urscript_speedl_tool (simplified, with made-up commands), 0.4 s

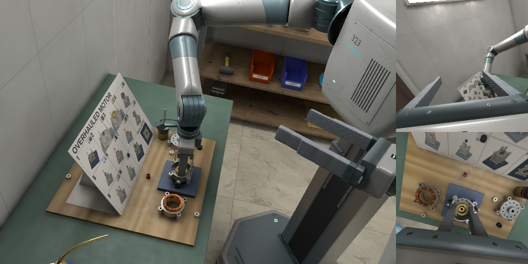R 62 890 771, -1 100 0, 3 0 100, 37. L 234 392 462, -76 7 65, 64 27 72, 128. Base. Camera 1783, 9 68 73, 99 -13 0

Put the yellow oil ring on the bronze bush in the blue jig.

right: speedl(in_tool([-0.001, -0.002, 0.009, 0.00, 0.00, 0.00]), a=5)
right: rq_move(255)
left: speedl(in_tool([0.000, 0.000, 0.000, 0.00, 0.00, 0.00]), a=5)
left: rq_move(0)
set_base([0.000, 0.000, 0.000])
